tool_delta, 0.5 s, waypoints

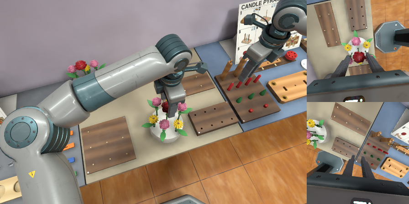R 329 546 408, 0 100 1, 82 0 58, 26. L 38 573 301, 0 100 0, 29 0 -96, 65. Base. Camera 793, -2 88 48, 100 2 0

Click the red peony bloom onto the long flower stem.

R500500500 L500500504500500500497 B500500500
